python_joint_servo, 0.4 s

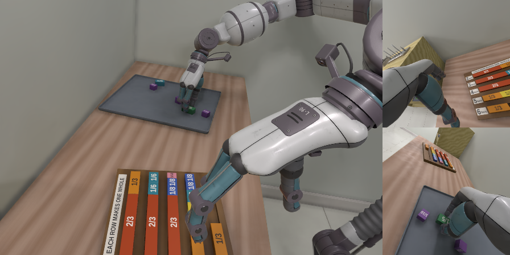R joints 88 84 -88 98 117 -40 -57, 595 -502 32, 0 0 -100, 61 79 0, 12, tips 22 35 154, 23 82 155, 9 54 93. L joints 83 57 -51 128 48 -96 66, 650 233 262, 0 0 -100, -98 -18 0, 119, tips 22 14 152, 30 -130 154, 6 -130 154. Torso joints 469. Base. Camera 799 489 543, -19 -84 -51, -98 15 13
right.servo_j([1.537, 1.459, -1.541, 1.712, 2.040, -0.704, -1.002])
right.gripper.move(0.012)
right.move_thumb(0.022, 0.035, 0.154)
right.move_index(0.023, 0.082, 0.155)
right.move_middle(0.009, 0.054, 0.093)
left.servo_j([1.441, 0.989, -0.892, 2.233, 0.835, -1.680, 1.160])
left.gripper.move(0.119)
left.move_thumb(0.022, 0.014, 0.152)
left.move_index(0.030, -0.130, 0.154)
left.move_middle(0.006, -0.130, 0.154)
torso.move(0.469)
base.move(0.000, 0.000, 0.000)

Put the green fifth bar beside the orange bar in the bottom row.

right.servo_j([1.534, 1.456, -1.541, 1.710, 2.040, -0.700, -1.004])
right.gripper.move(0.008)
right.move_thumb(0.021, 0.038, 0.154)
right.move_index(0.023, 0.079, 0.155)
